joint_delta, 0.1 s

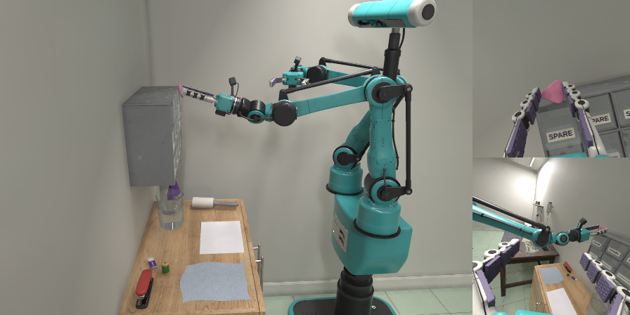R joints 38 -26 84 86 105 90, 343 -108 1401, 38 92 -7, 92 -39 -1, 116. L joints -11 8 105 27 -20 151, 734 83 1412, 95 -3 30, -2 -100 -3, 46. Torso joints 123. Camera 652 1391 1620, -7 -94 -33, -100 7 0

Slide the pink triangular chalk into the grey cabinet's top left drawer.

R501499499500502500500 L503545516496471514492
